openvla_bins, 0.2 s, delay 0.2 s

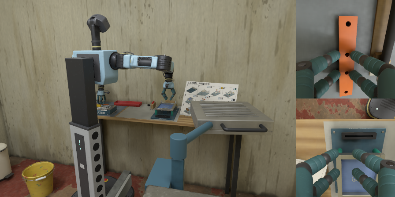R 160 -4 1620, 2 97 25, -96 -5 26, 21, tips 19 -18 131, 19 18 131, -19 18 131, -19 -18 131. L -467 50 2074, -1 99 14, -27 14 -95, 14, tips 19 15 130, 19 -16 130, -19 -16 130, -19 14 130. Base. Camera 1426, -2 -97 -25

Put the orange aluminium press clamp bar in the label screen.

128 128 128 128 128 128 46 128 128 128 128 128 128 128 128 128 128 128 128 127 119 126 128 128 128 0 128 126 127 128 130 126 128 130 126 128 126 127 128 128 128
